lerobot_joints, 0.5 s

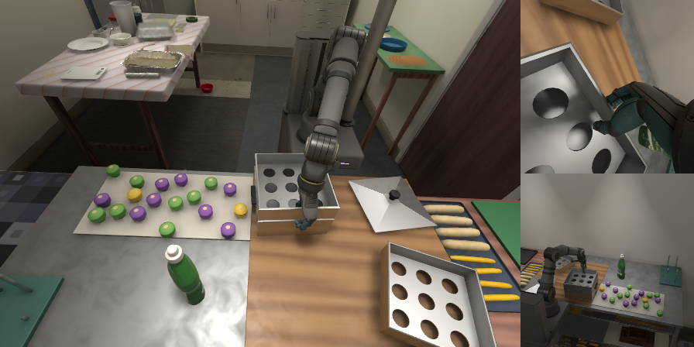R joints 3 20 -12 100 3 41 -30, 492 -112 997, -32 -24 -92, 93 13 -35, 25, tips 12 21 105, 19 59 105, 5 58 105. Torso joints 580. Base. Camera 864 -237 1554, -69 2 -73, -2 100 4
{"j1.pos": 2.9, "j2.pos": 20.5, "j3.pos": -12.4, "j4.pos": 100.1, "j5.pos": 3.4, "j6.pos": 41.2, "j7.pos": -29.6, "grip.pos": 31, "thumb_x.pos": 12.2, "thumb_y.pos": 20.9, "thumb_z.pos": 104.6, "index_x.pos": 19.4, "index_y.pos": 59.3, "index_z.pos": 105.2, "middle_x.pos": 5.3, "middle_y.pos": 58.0, "middle_z.pos": 105.4, "t1.pos": 580.3, "forward.pos": 0.0, "left.pos": 0.0, "turn_left.pos": 0.0}

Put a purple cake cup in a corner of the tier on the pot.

{"j1.pos": 2.6, "j2.pos": 18.5, "j3.pos": -12.6, "j4.pos": 98.2, "j5.pos": 2.8, "j6.pos": 45.0, "j7.pos": -29.2, "grip.pos": 33, "thumb_x.pos": 12.3, "thumb_y.pos": 19.8, "thumb_z.pos": 104.6, "index_x.pos": 19.5, "index_y.pos": 59.1, "index_z.pos": 105.3, "middle_x.pos": 4.6, "middle_y.pos": 58.2, "middle_z.pos": 105.4, "t1.pos": 580.3, "forward.pos": 0.0, "left.pos": 0.0, "turn_left.pos": 0.0}
